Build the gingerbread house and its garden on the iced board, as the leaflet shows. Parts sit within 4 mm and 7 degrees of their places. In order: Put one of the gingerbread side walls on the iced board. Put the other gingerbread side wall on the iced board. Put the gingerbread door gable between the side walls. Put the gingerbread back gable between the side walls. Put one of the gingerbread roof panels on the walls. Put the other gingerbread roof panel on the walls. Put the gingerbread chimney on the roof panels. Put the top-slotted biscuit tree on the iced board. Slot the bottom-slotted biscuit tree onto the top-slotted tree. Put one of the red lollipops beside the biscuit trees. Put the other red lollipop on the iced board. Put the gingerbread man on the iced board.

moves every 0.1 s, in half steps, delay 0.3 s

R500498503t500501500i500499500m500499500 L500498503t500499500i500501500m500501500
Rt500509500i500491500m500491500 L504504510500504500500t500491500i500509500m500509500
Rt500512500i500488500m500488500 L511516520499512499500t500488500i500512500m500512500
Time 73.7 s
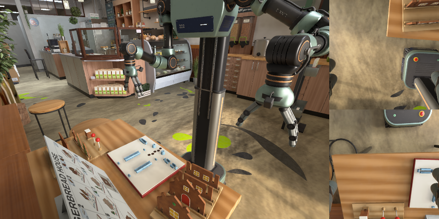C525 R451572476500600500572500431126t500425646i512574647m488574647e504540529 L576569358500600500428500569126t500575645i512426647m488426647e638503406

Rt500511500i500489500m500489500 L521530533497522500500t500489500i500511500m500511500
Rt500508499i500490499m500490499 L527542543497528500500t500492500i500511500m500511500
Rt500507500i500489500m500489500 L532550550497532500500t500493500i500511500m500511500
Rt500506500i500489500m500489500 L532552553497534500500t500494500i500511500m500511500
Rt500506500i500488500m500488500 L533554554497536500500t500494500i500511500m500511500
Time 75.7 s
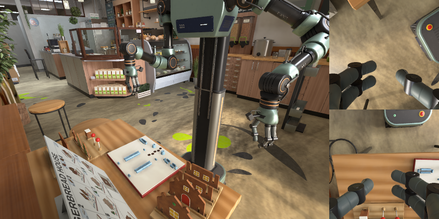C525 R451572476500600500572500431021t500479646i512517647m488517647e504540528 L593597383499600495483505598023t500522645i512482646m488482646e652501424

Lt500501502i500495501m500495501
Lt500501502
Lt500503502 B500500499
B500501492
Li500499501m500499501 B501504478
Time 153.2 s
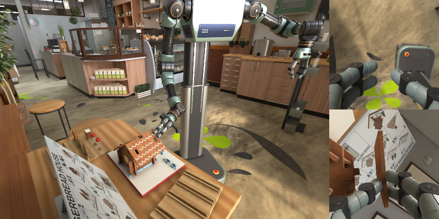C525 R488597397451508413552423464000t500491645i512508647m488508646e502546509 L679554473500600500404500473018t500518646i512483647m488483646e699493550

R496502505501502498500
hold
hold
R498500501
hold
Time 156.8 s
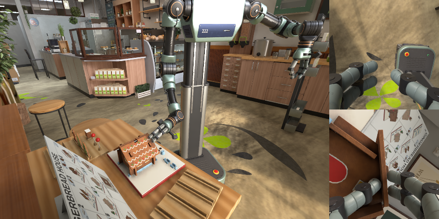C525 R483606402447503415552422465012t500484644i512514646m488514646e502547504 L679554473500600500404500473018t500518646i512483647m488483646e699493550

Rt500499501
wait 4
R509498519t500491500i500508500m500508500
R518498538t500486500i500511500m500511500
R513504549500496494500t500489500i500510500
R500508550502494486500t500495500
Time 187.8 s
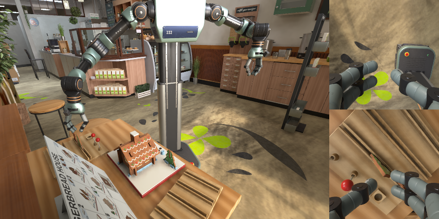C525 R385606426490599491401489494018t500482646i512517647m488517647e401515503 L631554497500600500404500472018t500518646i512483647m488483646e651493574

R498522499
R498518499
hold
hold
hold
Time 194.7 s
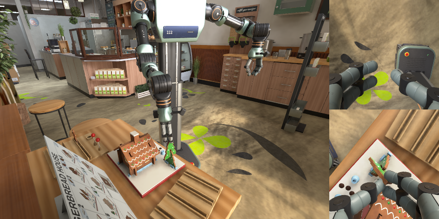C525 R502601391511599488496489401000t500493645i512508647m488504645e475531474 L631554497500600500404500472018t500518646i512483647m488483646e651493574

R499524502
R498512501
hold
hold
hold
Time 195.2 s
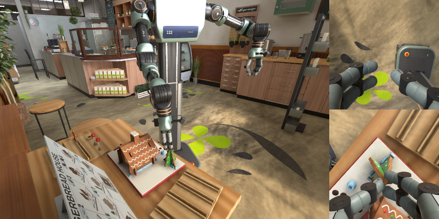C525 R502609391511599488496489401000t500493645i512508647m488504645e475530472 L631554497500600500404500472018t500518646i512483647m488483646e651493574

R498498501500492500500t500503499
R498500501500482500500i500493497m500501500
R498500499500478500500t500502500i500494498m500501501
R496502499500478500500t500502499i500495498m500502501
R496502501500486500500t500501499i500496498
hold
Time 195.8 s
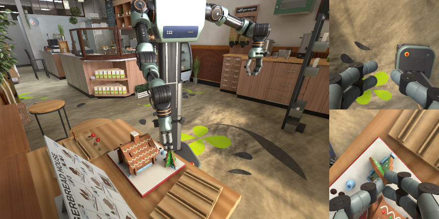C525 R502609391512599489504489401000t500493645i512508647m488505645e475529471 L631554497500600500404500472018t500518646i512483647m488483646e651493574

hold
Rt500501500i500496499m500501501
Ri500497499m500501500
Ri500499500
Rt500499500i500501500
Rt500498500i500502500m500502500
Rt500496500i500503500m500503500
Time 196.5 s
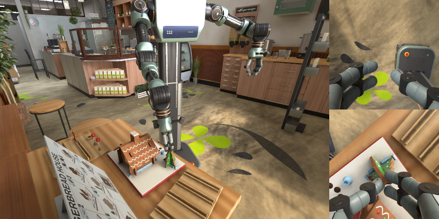C525 R502609391513599490513489401000t500492645i512508647m488507646e475529470 L631554497500600500404500472018t500518646i512483647m488483646e651493574

Rt500495500i500505500m500505500
Rt500490500i500509500m500508501
Rt500492500i500510500
Rt500495500i500509500
Ri500502500m500503500
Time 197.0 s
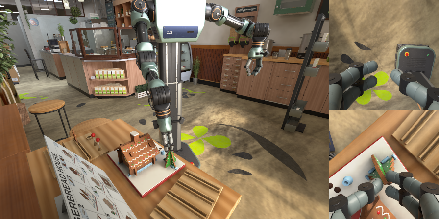C525 R502610391512599490512489401005t500488645i512511647m488510646e475529470 L631554497500600500404500472018t500518646i512483647m488483646e651493574

Ri500499500
R499496502i500497500
hold
hold
hold
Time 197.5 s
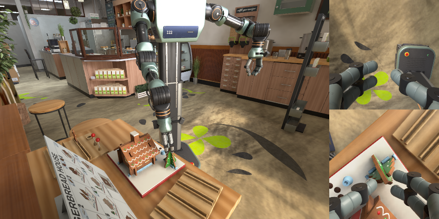C525 R502610391512599490512489401019t500482645i512519647m488517646e475529470 L631554497500600500404500472018t500518646i512483647m488483646e651493574

R494476505t500494500i500506500m500506500
R489454509
R473440521499498502500
R456438535499496504500
R437442550499496504500
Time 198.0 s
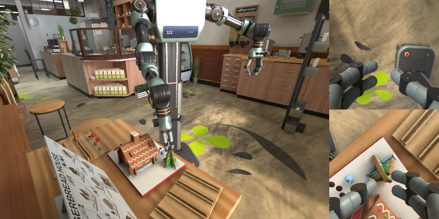C525 R501605391512599490512489401026t500478645i512521647m488521646e474531473 L631554497500600500404500472018t500518646i512483647m488483646e651493574

R422450559499496504500
R412460560501496504500
R404470557501496504500
R402484550501496504500
R397494547501496502500
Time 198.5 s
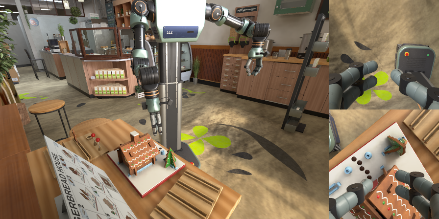C525 R485591404509599489516488402030t500476645i512523647m488523646e459540487 L631554497500600500404500472018t500518646i512483647m488483646e651493574

R395502540503496503500
R392510533
R394518527501498502500
R393524523503498503500
R395530517503496503500
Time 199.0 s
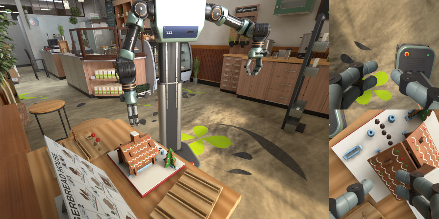C525 R458590415507599490520489403030t500476645i512523647m488523646e432537497 L631554497500600500404500472018t500518646i512483647m488483646e651493574

R394534513
R397538511501498502500
R401542511503498503500
R407548510503498503500
R421548508501498504500
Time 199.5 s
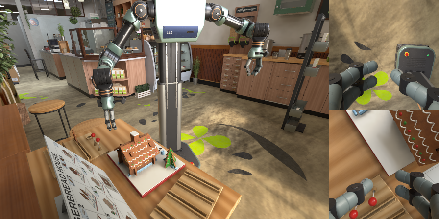C525 R429599419504600493523492403030t500476645i512523647m488523646e413527501 L631554497500600500404500472018t500518646i512483647m488483646e651493574

R446546505501496504500
R474540503
R493524502
hold
R499498502
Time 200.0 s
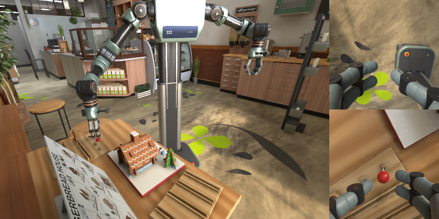C525 R412612421502600495525495403030t500476645i512523647m488523646e413526499 L631554497500600500404500472018t500518646i512483647m488483646e651493574

hold
R499500502502500501500
R498508499
R498516499
R499520502
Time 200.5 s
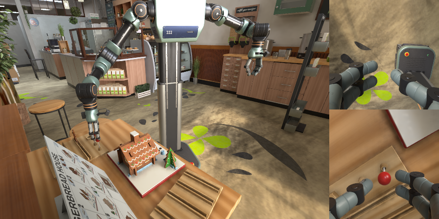C525 R412613421502600495525495403030t500476645i512523647m488523646e414527498 L631554497500600500404500472018t500518646i512483647m488483646e651493574

R499516502
R499510502
R501502502
hold
hold
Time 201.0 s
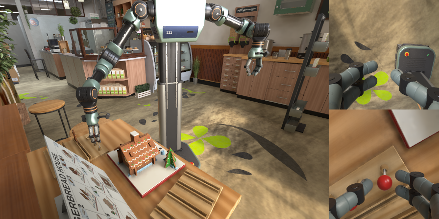C525 R411617421502600496525496403030t500476645i512523647m488523646e417528497 L631554497500600500404500472018t500518646i512483647m488483646e651493574

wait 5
Rt500505500i500495500m500495500
hold
Rt500505500i500495500
Rt500505500i500495500m500495500
Rt500505500i500495500m500495500
Rt500505500i500495500m500495500
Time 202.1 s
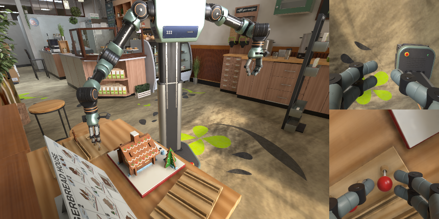C525 R412617421502600496525496403022t500480645i512519647m488519647e417528497 L631554497500600500404500472018t500518646i512483647m488483646e651493574

Rt500499500i500495500m500498500
Rt500503499i500498499m500498499
Rt500507497i500495498m500495498
Rt500512495i500494497m500493497
R502486501t500512495i500493497m500493497
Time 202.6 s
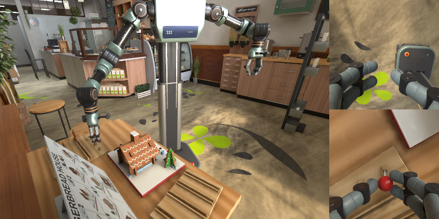C525 R412617421502600496525495403015t500482646i512515647m488515647e417528497 L631554497500600500404500472018t500518646i512483647m488483646e651493574

R502466501i500492497m500492497
R512454503502500499500
R529454507
R558458509502500499500
R586462513504500499500
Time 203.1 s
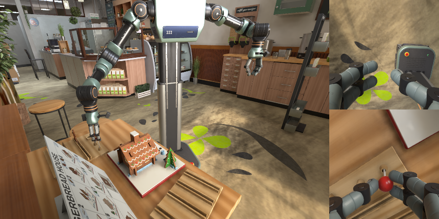C525 R412613421502600496525496403013t500485645i512514646m488514646e414527498 L631554497500600500404500472018t500518646i512483647m488483646e651493574

R602468513
R611470514502502499500
R611472514502502499500
R609476511502500499500
R610478507502500499500
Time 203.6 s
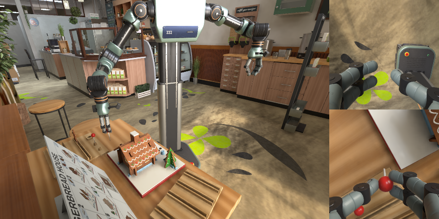C525 R432603423502600499525498403013t500485645i512514646m488514646e419531502 L631554497500600500404500472018t500518646i512483647m488483646e651493574

R612480503
R612486495
R610492486502502501500
R605500475
R604508459499502502500
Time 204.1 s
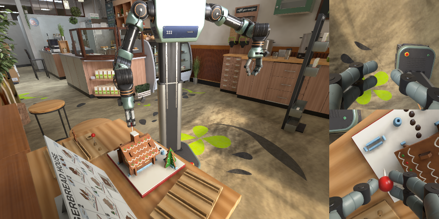C525 R462597425503600500524500403013t500485645i512514646m488514646e442542501 L631554497500600500404500472018t500518646i512483647m488483646e651493574

R590522449499502504500
R578536441497504503500
R554544451
R528544469498502501500
R508532488498502501500
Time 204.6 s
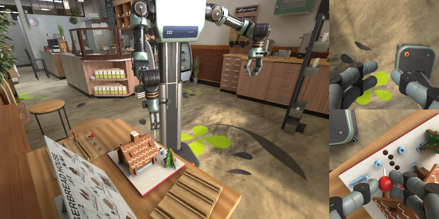C525 R490600415501600501522501403013t500485645i512514646m488514646e469541489 L631554497500600500404500472018t500518646i512483647m488483646e651493574

R499514498
hold
hold
hold
hold
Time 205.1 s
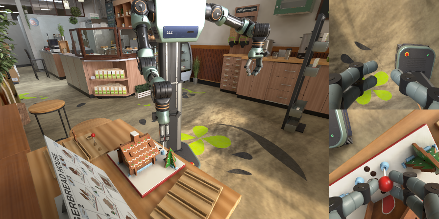C525 R496609409499600500521500402013t500485645i512514646m488514646e474538484 L631554497500600500404500472018t500518646i512483647m488483646e651493574

hold
R496500501
hold
hold
hold
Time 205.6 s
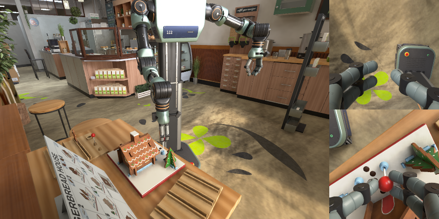C525 R496609408499600499521500402013t500485645i512514646m488514646e474538484 L631554497500600500404500472018t500518646i512483647m488483646e651493574

R498500501499500498500
R495502503497500495500
R494508505
R494512505497500497500
R495516503
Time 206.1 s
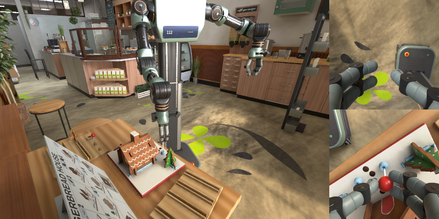C525 R495609408501600499520498402013t500485645i512514646m488514646e473538485 L631554497500600500404500472018t500518646i512483647m488483646e651493574

R495520503
R498518501
R499516502
R499510502
hold
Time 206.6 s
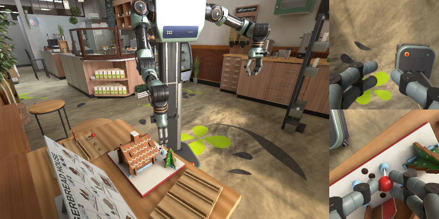C525 R495614409502600497520497402013t500485645i512514646m488514646e472539485 L631554497500600500404500472018t500518646i512483647m488483646e651493574

hold
R498500501t500494500i500504500m500504500
Rt500495499i500503499m500503499
Ri500503499m500503499
Rt500494500i500504500m500504500
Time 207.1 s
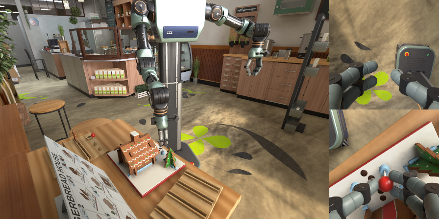C525 R495615409502600497520497402014t500484645i512515646m488515646e472539485 L631554497500600500404500472018t500518646i512483647m488483646e651493574

Rt500496501i500506501m500506501
hold
Rt500499501
hold
hold
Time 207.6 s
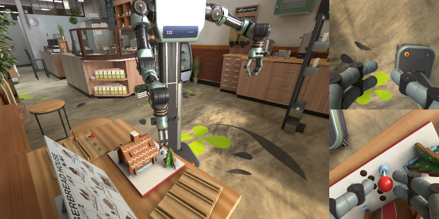C525 R495616409502600497520497402027t500477645i512521646m488521646e472538485 L631554497500600500404500472018t500518646i512483647m488483646e651493574

R497474503t500498500i500502500m500502500
R493450508
R479432523498498499500t500499500
R461428541498496499500
R439436553
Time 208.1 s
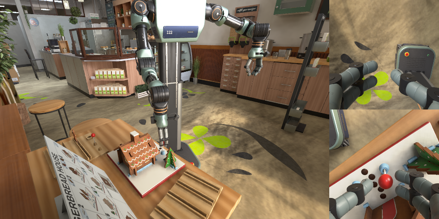C525 R494610409502600497520497402031t500475645i512524647m488524646e471540487 L631554497500600500404500472018t500518646i512483647m488483646e651493574

R421450556499498502500
R404468549499498502500
R398486541500498500500
R393500531
R389506524502498501500
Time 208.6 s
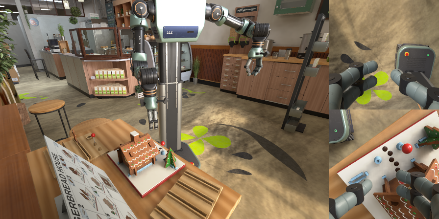C525 R478596422502600495523495403032t500475645i512524647m488524646e454544501 L631554497500600500404500472018t500518646i512483647m488483646e651493574

R389512517
R392516512
R393518510
R389520509
R391522508
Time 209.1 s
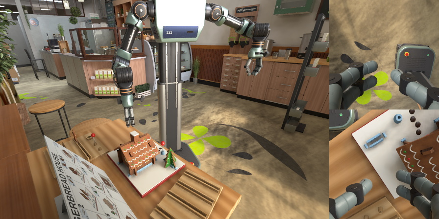C525 R449598427502600496524495403032t500475645i512524647m488524646e425536506 L631554497500600500404500472018t500518646i512483647m488483646e651493574

R391522508
R393524510
R395524511500498500500
R400524513
R417524513
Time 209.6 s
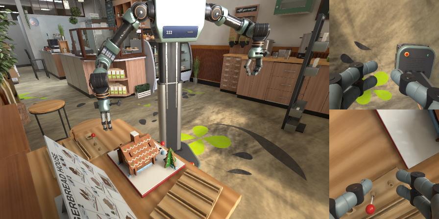C525 R420604429502600496524496403032t500475645i512524647m488524646e407523507 L631554497500600500404500472018t500518646i512483647m488483646e651493574

R443528510
R471526506
R491516504
hold
hold
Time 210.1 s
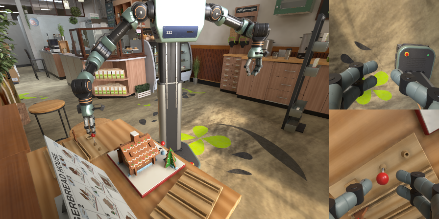C525 R402611431502600496525496403032t500475645i512524647m488524646e404519506 L631554497500600500404500472018t500518646i512483647m488483646e651493574

hold
hold
hold
hold
R501498502
hold
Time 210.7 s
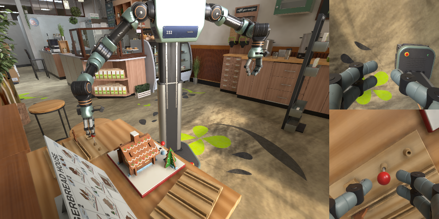C525 R401612431502600496525496403032t500475645i512524647m488524646e405520505 L631554497500600500404500472018t500518646i512483647m488483646e651493574

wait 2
R499508502
R499518502
R499522502
R498518501
hold
R501502502
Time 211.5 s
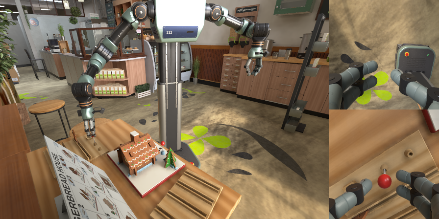C525 R401616431502600496525496403032t500475645i512524647m488524646e407522505 L631554497500600500404500472018t500518646i512483647m488483646e651493574

hold
R499498502
R499496502502500501500
hold
R500498500500500500500t500504500i500495500m500496500
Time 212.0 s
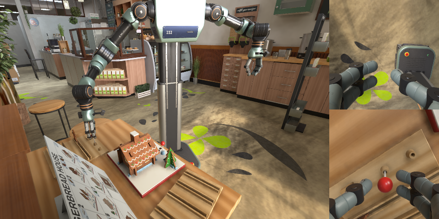C525 R401617432502600496525496403032t500475645i512524647m488524646e408523505 L631554497500600500404500472018t500518646i512483647m488483646e651493574

hold
Rt500504500i500495500m500496500
Rt500504500i500495500m500496500
Rt500504500i500495500m500496500
Rt500504500i500495500m500496500
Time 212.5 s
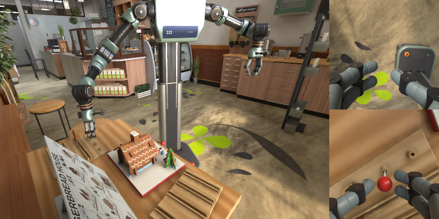C525 R401617431502600497525497403026t500478645i512520647m488521646e408523504 L631554497500600500404500472018t500518646i512483647m488483646e651493574

Rt500504500i500495500m500496500
Rt500504500i500495500m500496500
Rt500499500i500499500m500496500
Rt500502499i500498499m500499500
Rt500507497i500495497m500496498
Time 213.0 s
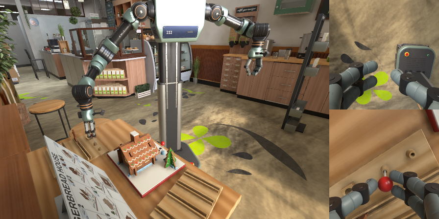C525 R401617431502600497525496403015t500483646i512514647m488516647e408523504 L631554497500600500404500472018t500518646i512483647m488483646e651493574

R499500502t500511496i500493497m500495498
R499488502t500508497i500495498m500496498
R499466502
R508456500i500494498m500495498
R527458502t500508497
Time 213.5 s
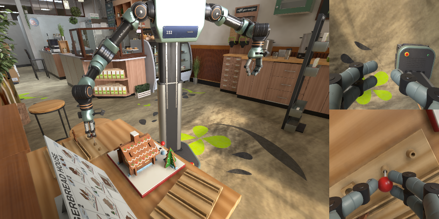C525 R401616431502600497525496403013t500484645i512513646m488515646e407523504 L631554497500600500404500472018t500518646i512483647m488483646e651493574

R552468501498502499500
R579474500
R599482504
R607486506499500502500m500494498
R610488507
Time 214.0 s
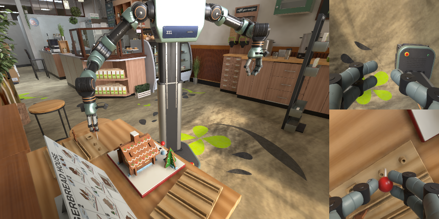C525 R412607431502600496524495403013t500484645i512513646m488515646e404520508 L631554497500600500404500472018t500518646i512483647m488483646e651493574

R608490507t500509497i500493498
R607492506500502500500
R608492507
R606492502m500493498
R606494495t500509496
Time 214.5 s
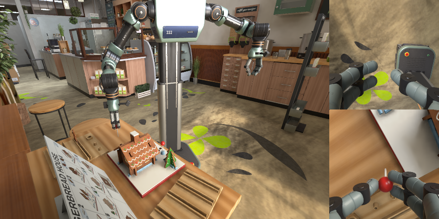C525 R441604433500600495524495403013t500484645i512513646m488515646e419533511 L631554497500600500404500472018t500518646i512483647m488483646e651493574

R608496488502502501500
R606500479t500510496i500492497
R597504468502502501500
R583510458504502501500
R559518463504502499500
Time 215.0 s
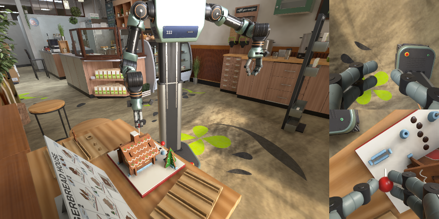C525 R470603430500600496523496403012t500485645i512513647m488515646e447545509 L631554497500600500404500472018t500518646i512483647m488483646e651493574

R532526476502504499500
R512524489502502499500
hold
hold
hold
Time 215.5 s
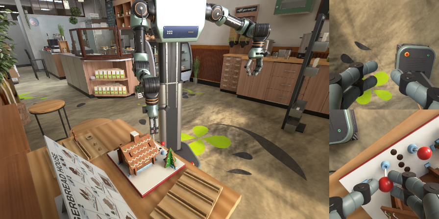C525 R484609422500600500520500402012t500485645i512513646m488515646e463544499 L631554497500600500404500472018t500518646i512483647m488483646e651493574

hold
hold
hold
R496500501
hold
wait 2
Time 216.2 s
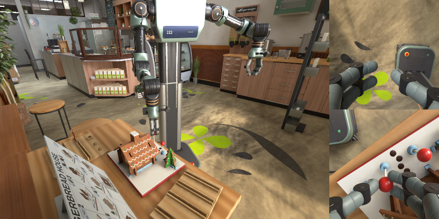C525 R484609422500600500521500402012t500485645i512513646m488515646e463544499 L631554497500600500404500472018t500518646i512483647m488483646e651493574

R498506501
R495514503
R496518501501502498500
R496520501
R498518501
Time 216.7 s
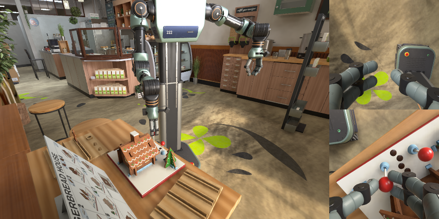C525 R483611422500600500521500402012t500485645i512513646m488515646e463544499 L631554497500600500404500472018t500518646i512483647m488483646e651493574

R499516502
R499508502
hold
hold
hold
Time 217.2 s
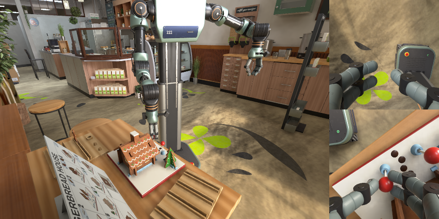C525 R483615422501600500520500402012t500485645i512513646m488515646e463544498 L631554497500600500404500472018t500518646i512483647m488483646e651493574

Rt500494500i500503499m500504500
Rt500495499m500503499
Ri500503499m500503499
Rt500495500i500504500m500504500
Rt500496501i500506501m500505501
Ri500506501
